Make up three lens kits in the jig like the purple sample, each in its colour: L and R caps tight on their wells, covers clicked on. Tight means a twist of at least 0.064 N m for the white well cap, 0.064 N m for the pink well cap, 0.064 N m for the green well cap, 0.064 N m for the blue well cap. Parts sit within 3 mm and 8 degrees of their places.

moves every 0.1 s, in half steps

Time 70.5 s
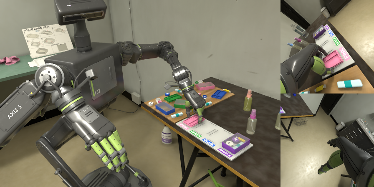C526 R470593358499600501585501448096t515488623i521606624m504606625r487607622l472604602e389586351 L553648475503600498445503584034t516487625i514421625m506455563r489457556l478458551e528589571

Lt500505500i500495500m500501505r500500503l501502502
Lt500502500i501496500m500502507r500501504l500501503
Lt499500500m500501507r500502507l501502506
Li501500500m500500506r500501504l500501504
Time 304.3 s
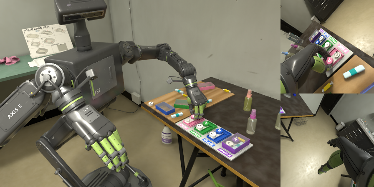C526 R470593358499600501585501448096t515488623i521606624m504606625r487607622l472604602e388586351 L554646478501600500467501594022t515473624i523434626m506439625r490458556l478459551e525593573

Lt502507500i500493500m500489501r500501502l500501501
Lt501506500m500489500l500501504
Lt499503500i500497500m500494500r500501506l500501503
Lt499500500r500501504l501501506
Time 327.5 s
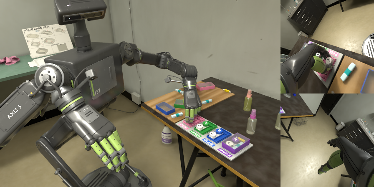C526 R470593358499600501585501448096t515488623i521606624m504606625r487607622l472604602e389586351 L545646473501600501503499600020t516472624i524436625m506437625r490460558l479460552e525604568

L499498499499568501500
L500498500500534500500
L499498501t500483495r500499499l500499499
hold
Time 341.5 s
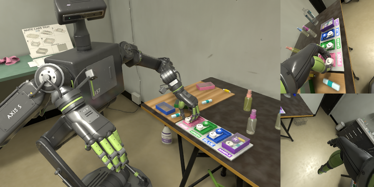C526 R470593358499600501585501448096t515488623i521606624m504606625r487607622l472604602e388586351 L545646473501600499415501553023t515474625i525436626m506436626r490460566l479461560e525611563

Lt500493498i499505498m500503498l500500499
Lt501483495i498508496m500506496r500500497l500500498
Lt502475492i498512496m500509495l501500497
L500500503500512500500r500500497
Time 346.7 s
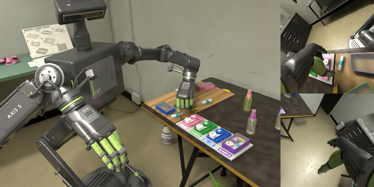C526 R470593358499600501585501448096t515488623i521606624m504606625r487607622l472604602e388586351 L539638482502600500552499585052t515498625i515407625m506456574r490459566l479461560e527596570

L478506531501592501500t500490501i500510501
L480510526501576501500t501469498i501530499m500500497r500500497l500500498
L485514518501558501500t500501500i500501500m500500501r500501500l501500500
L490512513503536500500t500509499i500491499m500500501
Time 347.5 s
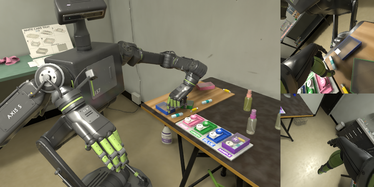C526 R470593358499600501585501448096t515488623i521606624m504606625r487607622l472604602e388586351 L534641488501600500593499536048t515496624i515410625m506456574r490460566l478461560e532602561

hold
hold
L499506501
L499516501
L500526503
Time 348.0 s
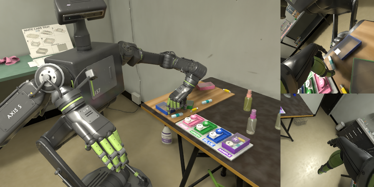C526 R470593358499600501585501448096t515488623i521606624m504606625r487607622l472604602e388586351 L534644488501600500593499536049t515497624i515410625m506456574r490460566l478461560e531603561

L500528500t500499500i500502500
L500524500t500494500i500506500m500500499r500499499l501500499
L500518500t500499500i500501500m500501500r500499500l501500500
Lt500499500i499500500
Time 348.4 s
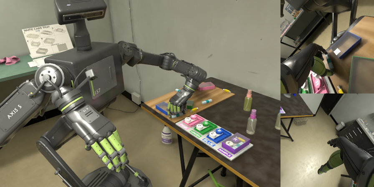C526 R470593358499600501585501448096t515488623i521606624m504606625r487607622l472604602e388586351 L534649488501600500593499536044t515494624i515413625m506457574r490460566l479461559e530604561

Li500498500r500500501
L499498501
Lt500496500i500505500m500499500
hold
Lt500496500i500505500
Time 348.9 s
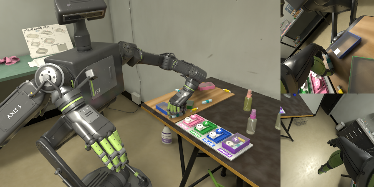C526 R470593358499600501585501448096t515488623i521606624m504606625r487607622l472604602e388586351 L534649488501600500593499536041t515492624i515416625m506456574r490460566l479461560e530604561

Lt500499500i500502500
Lt500494500i501506500m500500498r500500498l500500499
Lt500493500i501507500m500500497r500500497l500500497
Lt500492500i500508500m500500497
Li500508500m500500497r500500497l501500497
Lm500500497r500500497
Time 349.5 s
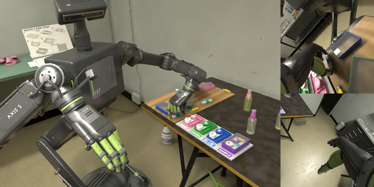C526 R470593358499600501585501448096t515488623i521606624m504606625r487607622l472604602e388586351 L534649488501600500593499536040t515492624i515417625m506456571r490460563l479461557e530604561

Lm500500497l501499498
Lt501492500m500500497r500500497l500500498
L500494500
L500488500m500500497r500499498l500499498
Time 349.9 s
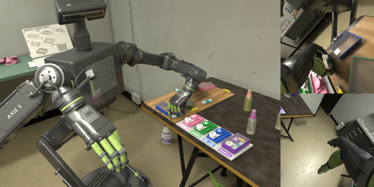C526 R470593358499600501585501448096t515488623i521606624m504606625r487607622l472604602e388586351 L534649488501600500593499536040t515492625i515417625m506456567r490460560l479460554e530604561

L500476500
L500466500
L501458499r500499499
L506458494500498500500
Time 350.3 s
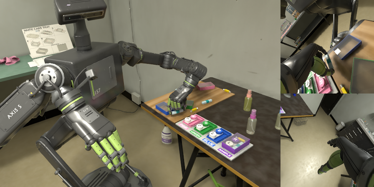C526 R470593358499600501585501448096t515488623i521606624m504606625r487607622l472604602e388586351 L534642488501600500593499536040t515492625i515417625m506456565r490459558l479459553e531603561

L518462476
L535472453500494500500
L555484428500492500500
L573492406500490500500
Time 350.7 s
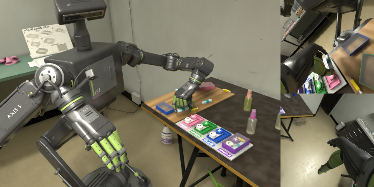C526 R470593358499600501585501448096t515488623i521606624m504606625r487607622l472604602e388586351 L542636478501600500592499540040t515492625i515417625m506456565r490458558l479459553e537604550

L583498394500488500500
L583500391500486500500
L583504394500488497500e528478378
L582508398500488497500
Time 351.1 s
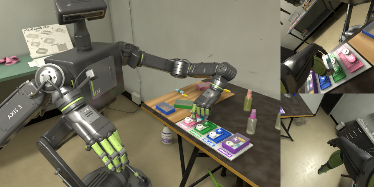C526 R470593358499600501585501448096t515488623i521606624m504606625r487607622l472604602e389586351 L559636455499600500588500548040t515492625i515417625m506456565r490458558l479459553e544604524

L572512411499488496500
L553518429499492496500
L538520453499494496500
L521520476
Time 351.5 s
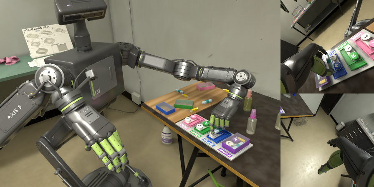C526 R470593358499600501585501448096t515488623i521606624m504606625r487607622l472604602e388586351 L571639440500600500585500553040t515492625i515417625m506456565r490458558l479459553e545598503

L510518493499498499500
L504512501
L501506501
hold
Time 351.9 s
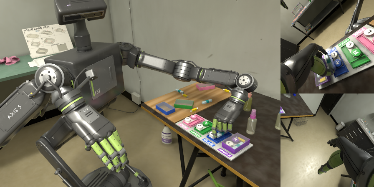C526 R470593358499600501585501448096t515488623i521606624m504606625r487607622l472604602e388586351 L573643438500600500584500554040t515492625i515417625m506456565r490458558l479459553e544598500

hold
hold
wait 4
L499498504
hold
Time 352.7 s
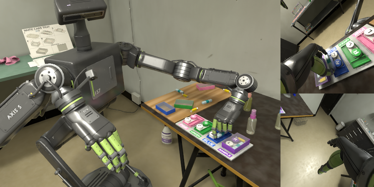C526 R470593358499600501585501448096t515488623i521606624m504606625r487607622l472604602e388586351 L573643438501600500584499554040t515492625i515417625m506456565r490458558l479459553e544598500

hold
hold
L497502503
L497506503500502500500
L499510504
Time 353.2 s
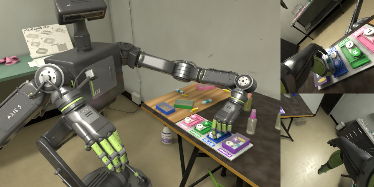C526 R470593358499600501585501448096t515488623i521606624m504606625r487607622l472604602e388586351 L573644438501600500584499553040t515492625i515417625m506456565r490458558l479459553e544598501

L499512504
L500512503
L499508501t500494500i501505500
L499502501t500498500i500502500
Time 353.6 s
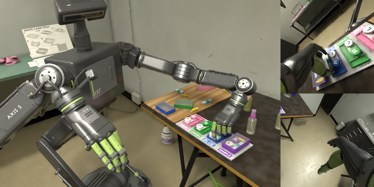C526 R470593358499600501585501448096t515488623i521606624m504606625r487607622l472604602e388586351 L573646438500600500585499553040t515492625i515417626m506456565r490458558l479459553e543599500

Lt500501500i500499500
Lt500503500i500497500
Lt500504500i500496500
hold
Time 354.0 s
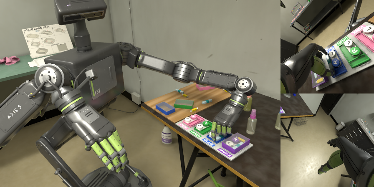C526 R470593358499600501585501448096t515488623i521606624m504606625r487607622l472604602e388586351 L573646438501600500585499553045t515495625i515413626m506456565r490458558l479459553e543599500

Lt500501500i500497500m500500503r500500502l500501502
Li500498500m500500506r500502503
Lt500501500m500500506r500501506l501502503
Lt500501500m500500505l501502503
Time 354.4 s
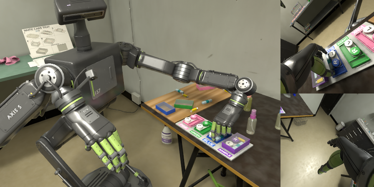C526 R470593358499600501585501448096t515488623i521606624m504606625r487607622l472604602e388586351 L573646438501600500585499553048t515496625i515411626m506456571r491460562l479461555e543599500

Lm500500504
Lr500500502l500500502
Lr500500502
Ll500500501
L499490501l500500501
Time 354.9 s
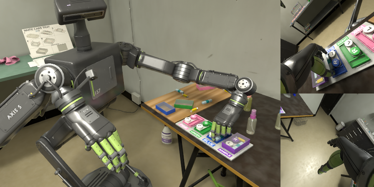C526 R470593358499600501585501448096t515488623i521606624m504606625r487607622l472604602e388586351 L573646438501600500585499553048t515496625i515411626m506456574r491460566l479461558e543599500

L499482501l500500501
L500470503
L499462504i500499500l500499501
L497456508500498500500
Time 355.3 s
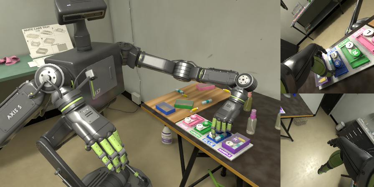C526 R470593358499600501585501448096t515488623i521606624m504606625r487607622l472604602e388586351 L573641438501600500585499553048t515496625i515411626m506456574r491460566l479461559e544598501

L496458518500494500500
L493466544500482500500
L486478574500472500500e505522612
L478488605499460501500
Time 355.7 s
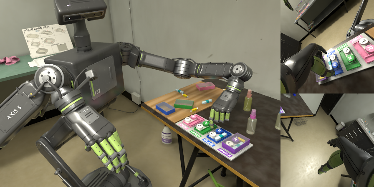C526 R470593358499600501585501448096t515488623i521606624m504606625r487607622l472604602e388586351 L571634447501600500578499563048t515496625i515410626m506456574r491460566l479461560e546599515

L472494625499450501500
L470496633499446501500
L471498634500448500500
L471498634500448500500
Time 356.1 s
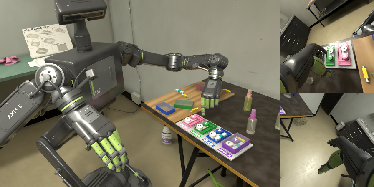C526 R470593358499600501585501448096t515488623i521606624m504606625r487607622l472604602e388586351 L566634471501600500552500585048t515496625i515410626m506456574r491460566l479461560e537602552

L471498632499448501500
L472498622499450501500
L475496613501454501500
L476496609501456501500e417330575
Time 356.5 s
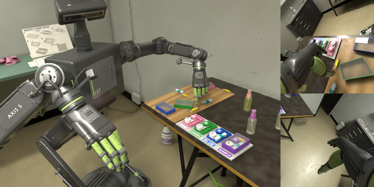C526 R470593359499600501585501448096t515488623i521606624m504606625r487607622l472604602e389586351 L559634501501600500513500599048t515496625i515410626m506456574r491460566l479461560e518580582

L478498613500454500500
L479498626499450499500
L475502630501448499500
L475504630501448499500
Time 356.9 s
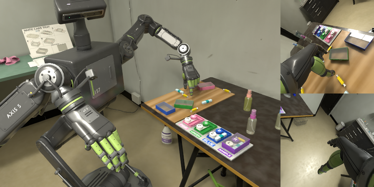C526 R470593358499600501585501448096t515488623i521606624m504606625r487607622l472604602e388585351 L555634523501600499483501599048t515496625i515410626m506456574r491460566l479461560e498550589

L474512629501448501500e404472517
L475522616500454503500e417502519
L479528592500464503500e435516517
L486526565501474501500e458514512
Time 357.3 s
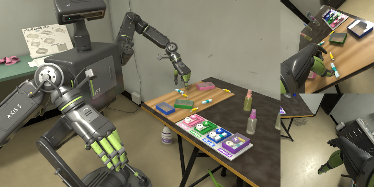C526 R470593359500600501585501448096t515488623i521606624m504606625r487607622l472604602e389586351 L549638550501600499447501585048t515496625i515410626m506456574r491460566l479461560e480548593

L493522535503484500500
L497514514
hold
L500500500
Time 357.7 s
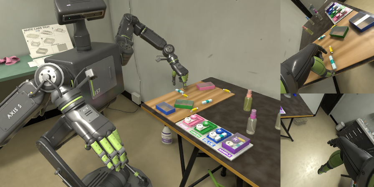C526 R470593359499600501585501448096t515488623i521606624m504606625r487607622l472604602e389586351 L548641556501600500441501581048t515496625i515410626m506456574r491460566l479461560e478549594

L500500500500500500500
hold
L501498499
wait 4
L500500497
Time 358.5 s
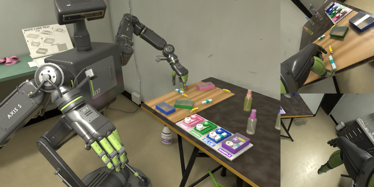C526 R470593359499600500585501448096t515488623i521606624m504606625r487607622l472604602e389586351 L548641556501600500441501581048t515496625i515410626m506456574r491460566l479461560e477549594

L503500494
hold
hold
hold
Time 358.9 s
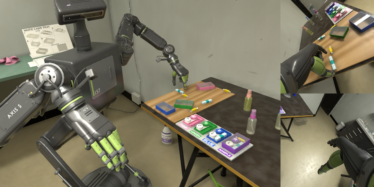C526 R470593359499600500585501448096t515488623i521606624m504606625r487607622l472604602e389586351 L548641555501600500441501581048t515496625i515410626m506456574r491460566l479461560e478549594

L501508499
L501516499
L501524499
L501526499
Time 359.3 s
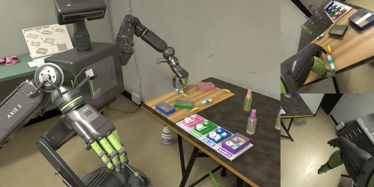C526 R470593359499600500585501448096t515488623i521606624m504606625r487607622l472604602e389586351 L548646555501600500441501581048t515496625i515410626m506456574r491460566l479461560e479551594

L501524499t500496500i500504500m500500499r499500499l500500499
L501518499t500498500i500502500m500501500r499500500l500501500
Lt500496500i500503500m500500499
Lt500501500i500499500m500500501
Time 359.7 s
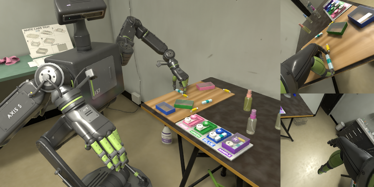C526 R470593359499600500585501448096t515488623i521606624m504606625r487607622l472604602e389586351 L548649555501600500441501581044t515493625i515413626m506456574r490460566l478461560e481554595

Lt500501500i500499500
Lt500496500i500504500
Lt499496500i500504500l500499500
Li500504500
Lt500500499i500501500
